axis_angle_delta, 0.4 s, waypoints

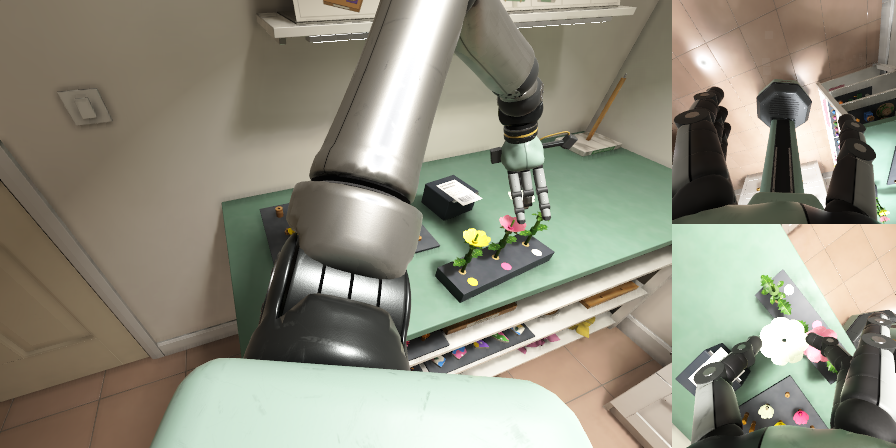R -331 -698 194, -35 5 -93, 11 99 2, 51, tips 0 -35 145, 23 93 137, 0 33 146, -23 93 137. L 484 33 294, 0 0 -100, 0 -100 0, 126, tips 0 76 145, 23 -74 147, 0 -74 147, -23 -74 147. Base. Head -86 41. Camera 57 -87 604, 5 -75 -65, -100 -7 0

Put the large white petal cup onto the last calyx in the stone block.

right position: -3.3 -0.7 -0.6; rotation: -0.04 0.39 0.92 1.5; gripper: 3.6; thumb: 0.0 0.5 -0.1; index: 0.0 0.1 0.0; middle: 0.0 -0.6 -0.1; ring: 0.0 0.1 0.0
left position: 0.0 0.0 0.0
base: 0.0 0.0 0.0
